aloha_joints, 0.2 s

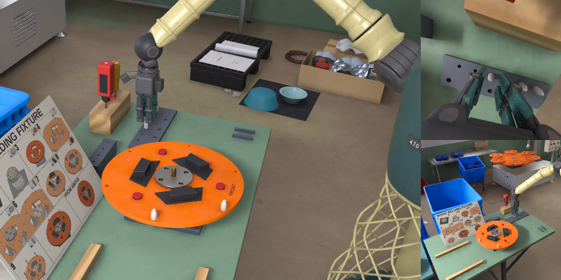R joints 142 43 -5 91 -40 -47 36, 703 -628 64, 0 0 -100, -65 -76 -1, 29. Torso joints 579. Base. Camera 1308 813 911, -44 -74 -51, -88 46 9
[2.470, 0.751, -0.089, 1.590, -0.701, -0.823, 0.627, 0.26, 0.579, 0.000, 0.000, 0.000]

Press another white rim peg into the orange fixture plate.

[2.441, 0.752, -0.086, 1.590, -0.701, -0.794, 0.628, 0.26, 0.579, 0.000, 0.000, 0.000]
